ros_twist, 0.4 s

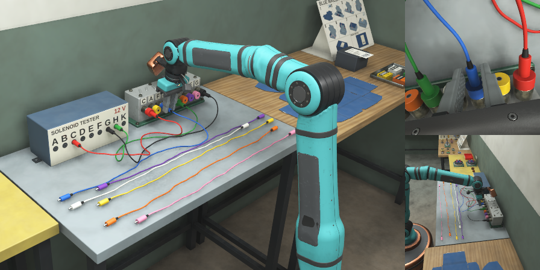R 736 -232 66, 16 -4 -99, 24 97 0, 23. Camera -126 1131 865, 41 -77 -49, -86 -50 6

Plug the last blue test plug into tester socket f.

twist: {linear: {x: -0.022, y: 0.149, z: 0.074}, angular: {x: 0.00, y: 0.01, z: 0.48}}
gripper: {position: 0.023}
